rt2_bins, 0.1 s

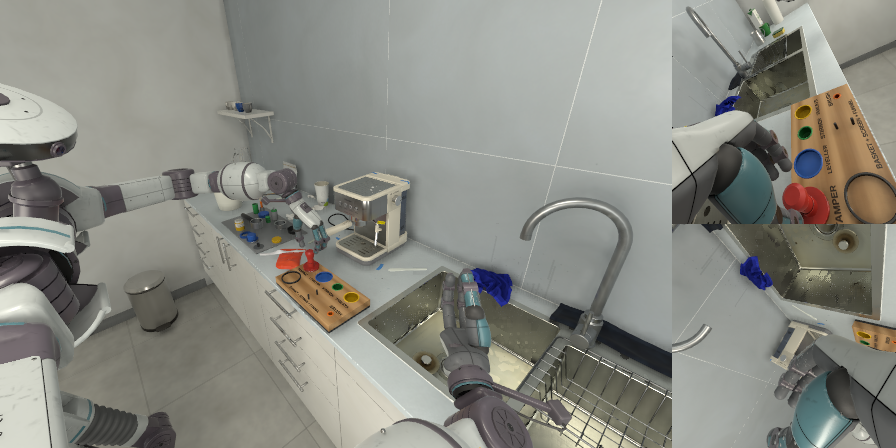R 682 -590 325, 52 48 70, 47 53 -71, 36, tips 21 30 153, 34 86 155, 9 86 155. L 725 7 131, -1 4 -100, -34 94 4, 49, tips 21 -23 153, 34 -92 155, 9 -92 154. Base. Camera 217 -811 696, 55 71 -45, 77 -63 -5

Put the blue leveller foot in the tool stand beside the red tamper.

0 128 128 128 128 128 128 178 128 128 128 128 128 128 128 128 128 128 128 128 128 128 128 153 128 128 128 128 128 128 128 128 128 128 128 128
